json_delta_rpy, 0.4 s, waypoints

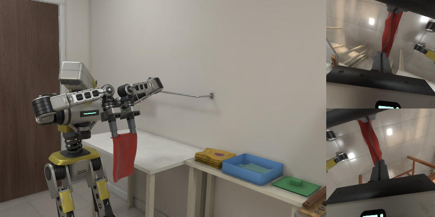R 430 -54 303, 34 0 -94, 94 -1 34, 2. L 432 54 303, 34 0 -94, -94 0 -34, 4. Base. Camera 1531 -823 649, -70 69 -16, 70 72 4

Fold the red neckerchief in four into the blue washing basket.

{"right": {"position": {"x": 0.4, "y": -0.3, "z": -0.3}, "rotation": {"roll": -0.1, "pitch": 0.0, "yaw": 0.0}, "grip": 0.03}, "left": {"position": {"x": 0.5, "y": 0.1, "z": -0.2}, "rotation": {"roll": 0.1, "pitch": 0.0, "yaw": 0.0}}, "base": {"forward": 123.0, "left": 0.0, "turn_left": 0.0}}
